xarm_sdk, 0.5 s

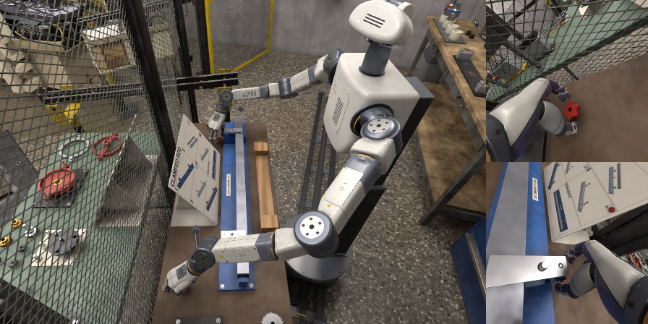R 583 -299 27, 0 0 -100, 55 84 0, 53, tips 15 13 125, 24 81 125, 6 81 125, -10 40 66, -21 39 60. L 676 456 26, 0 0 -100, -95 -32 0, 54, tips 15 -12 124, 24 -81 126, 6 -81 125, -10 -41 66, -21 -39 59. Base. Camera 485 804 985, -2 -69 -72, -100 2 1
right.set_servo_cartesian([582.8, -298.8, 26.8, 179.9, 0.1, 146.9])
right.set_gripper_position(470)
right.move_thumb(15.2, 12.8, 124.8)
right.move_index(23.7, 80.6, 125.4)
right.move_middle(6.3, 81.2, 125.3)
right.move_ring(-9.7, 40.4, 66.2)
right.move_little(-21.3, 39.1, 59.8)
left.set_servo_cartesian([676.3, 455.9, 25.6, 179.8, 0.1, -71.6])
left.set_gripper_position(476)
left.move_thumb(15.0, -12.3, 124.4)
left.move_index(23.7, -80.9, 125.6)
left.move_middle(6.3, -81.2, 125.0)
left.move_ring(-9.7, -40.7, 66.2)
left.move_little(-21.5, -39.3, 59.3)
base.move(0.0, 0.0, 0.0)

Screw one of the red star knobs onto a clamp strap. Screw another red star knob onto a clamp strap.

right.set_servo_cartesian([583.0, -298.9, 15.9, 179.8, 0.2, 146.9])
right.set_gripper_position(328)
right.move_thumb(15.2, 20.4, 124.8)
right.move_index(23.6, 71.1, 125.4)
right.move_middle(6.3, 71.5, 125.3)
right.move_little(-21.1, 39.2, 59.9)
left.set_servo_cartesian([676.5, 455.8, 14.7, 179.9, 0.1, -71.6])
left.set_gripper_position(331)
left.move_thumb(15.1, -20.2, 124.4)
left.move_index(23.7, -70.8, 125.6)
left.move_middle(6.3, -72.0, 125.0)
left.move_ring(-9.7, -40.7, 66.3)
left.move_little(-21.2, -39.2, 58.8)
base.move(-0.1, -0.1, 0.0)
